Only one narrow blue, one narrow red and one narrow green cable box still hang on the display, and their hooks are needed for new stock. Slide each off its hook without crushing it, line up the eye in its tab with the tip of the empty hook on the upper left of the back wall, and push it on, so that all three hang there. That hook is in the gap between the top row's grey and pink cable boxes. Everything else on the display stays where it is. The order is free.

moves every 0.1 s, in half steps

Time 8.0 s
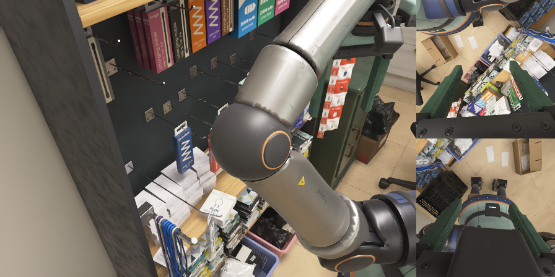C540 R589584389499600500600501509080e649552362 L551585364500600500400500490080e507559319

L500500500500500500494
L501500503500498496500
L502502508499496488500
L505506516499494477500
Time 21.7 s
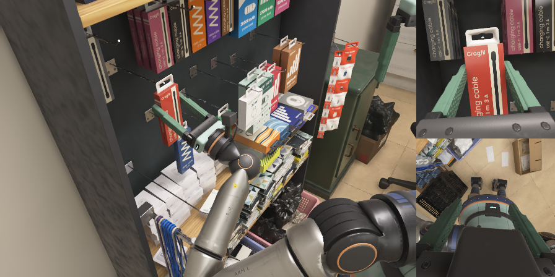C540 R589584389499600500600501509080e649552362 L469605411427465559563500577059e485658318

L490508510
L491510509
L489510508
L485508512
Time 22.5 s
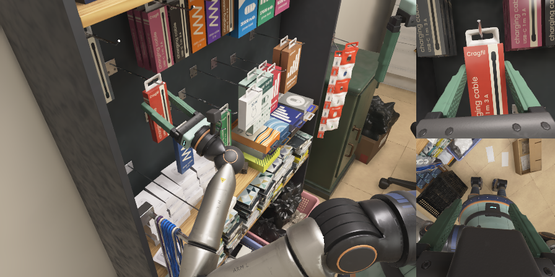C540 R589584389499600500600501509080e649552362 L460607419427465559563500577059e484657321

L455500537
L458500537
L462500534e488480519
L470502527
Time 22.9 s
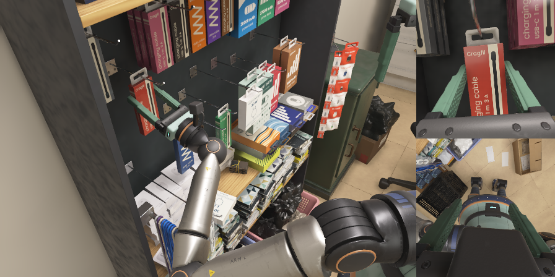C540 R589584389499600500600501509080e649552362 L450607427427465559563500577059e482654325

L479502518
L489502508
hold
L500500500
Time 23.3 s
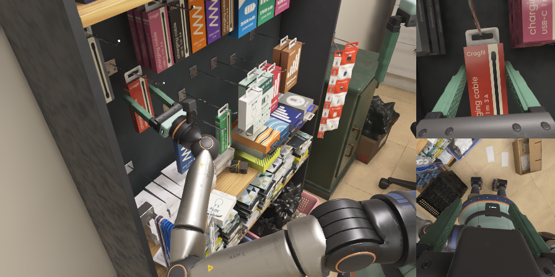C540 R589584389499600500600501509080e649552362 L447608429427465559563500577059e482653327

hold
L500500500500500500515
hold
hold
hold
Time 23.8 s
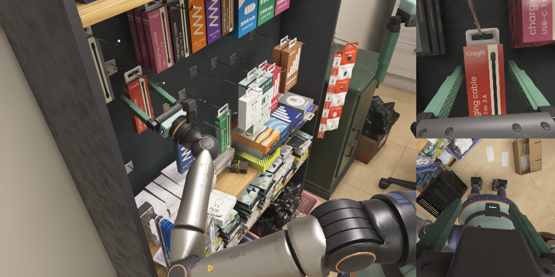C540 R589584389499600500600501509080e649552362 L447608429427465559563500577074e482653327

hold
hold
L516500486
L534502470
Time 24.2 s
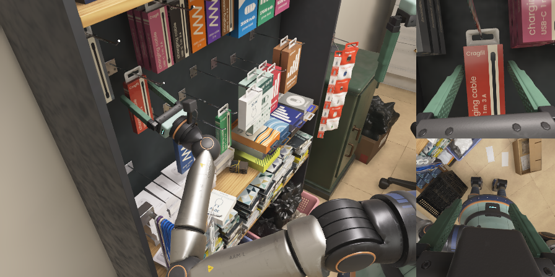C540 R589584389499600500600500509080e649552362 L449608428427465559563500577074e482653326

L551506459
L561512453
L570528453
L573544457
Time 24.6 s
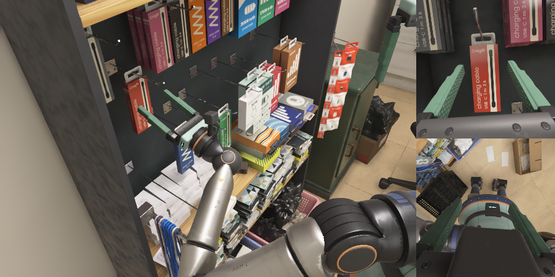C540 R589584389499600500600501509080e648552362 L462611418428466560564500577074e485658319

L573554460
L575558461
L574564467
L571570477
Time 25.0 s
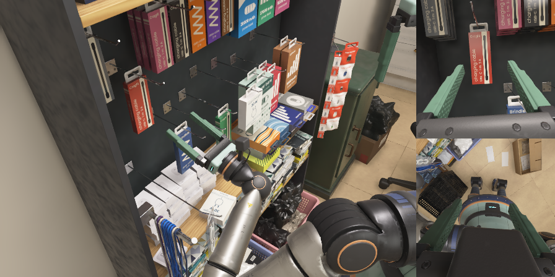C540 R589584389499600500600501509080e648552362 L478624410428466560564500577074e492667313

L564578491
L558586506
L547588523
L537590533
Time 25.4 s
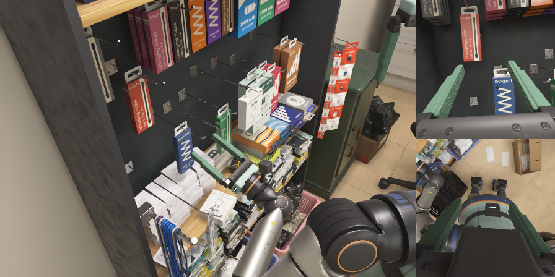C540 R589584389499600500600500509080e648552362 L490642410427465559563500577074e502676312

L525586543500502500500
L508574549e519520533
L480552555
L457530556
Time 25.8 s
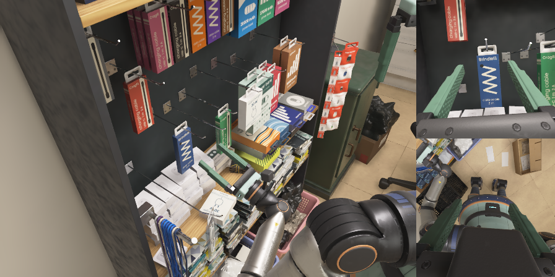C540 R589584389499600501600501509080e649552362 L491658421428465560564500577074e507681319

L453512545
L463502532
L481500515
L494500503
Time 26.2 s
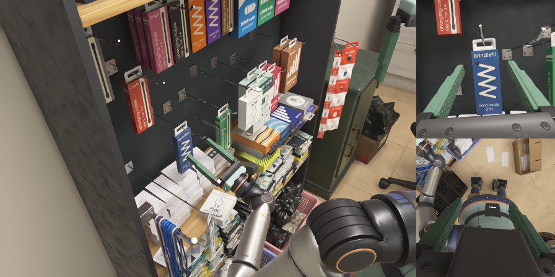C540 R589584389499600500600501509080e649552362 L483659428428465559564500577074e506681324

hold
L500500500
L497500501499500502497
L487500511
L475500521
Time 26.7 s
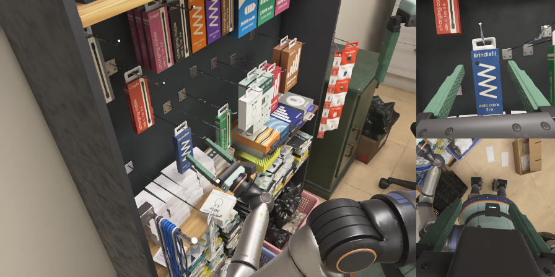C540 R589584389499600500600501509080e649552362 L482659429428465560564501577074e505680325

L468500526
L464500529
L466500530
L468500526
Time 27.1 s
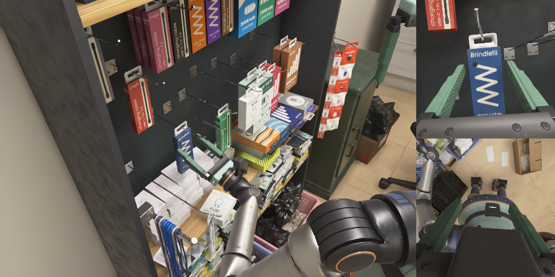C540 R589584389499600500600501509080e649552362 L476659434428465559563500577071e504679330

L473500522
L476500519
L487500511
hold
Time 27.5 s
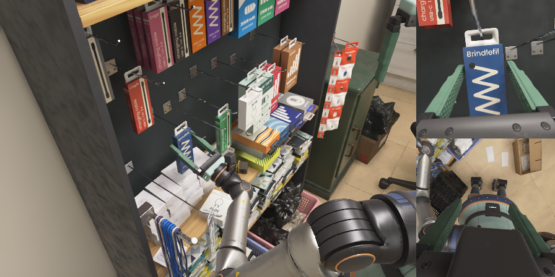C540 R589584389499600500600501509080e649552362 L470659439428465560563500577071e503678333

hold
L500500500500502500497
hold
L500500500500500500497
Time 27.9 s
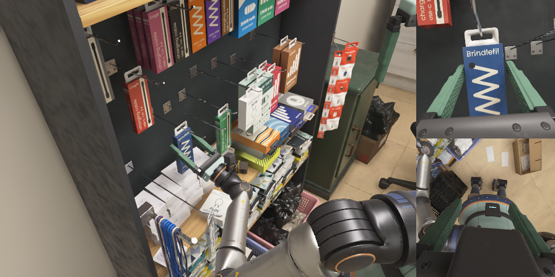C540 R589584389499600500600501509080e649552362 L470659439428465560564500577066e502678332

hold
L500500500500500500497
L500500500
L500500500500500500497
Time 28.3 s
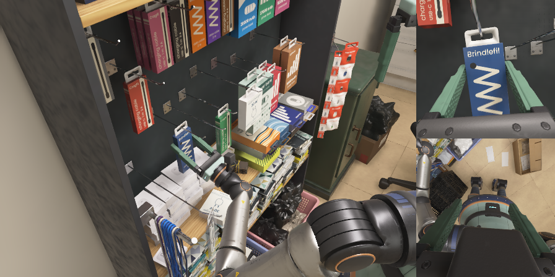C540 R589584389499600500600501509080e649552362 L470659439428465560564500577061e502678332

hold
L500500500500500500497
hold
L500500500500500500497
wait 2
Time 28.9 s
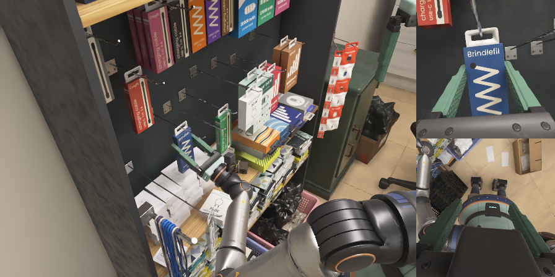C540 R589584389499600500600501509080e649552362 L470659439428465560564500577059e502678332

L507498495
L515496488
L525496479
L531498471
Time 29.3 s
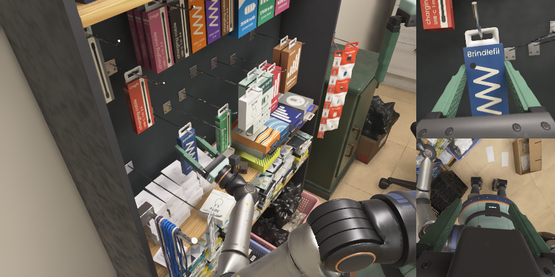C540 R589584389499600500600501509080e649552362 L474658435428465560564500577059e503679330

L537498468
L540500467
L537500470
L529500475
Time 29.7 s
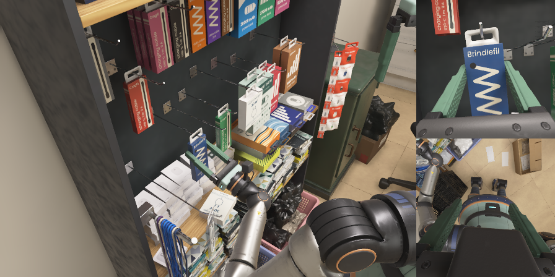C540 R589584389499600500600501509080e648552362 L482658429428465560564501577059e505680325

L524500481
L519498485
L515494490
L512492490
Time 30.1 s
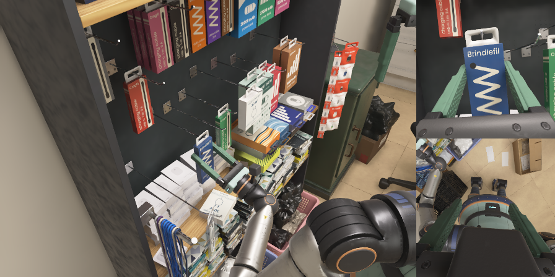C540 R589584389499600500600501509080e649552362 L486658426428465560564501577059e506681322

L509492491
L510490490
L516490486
L521490482e500500491
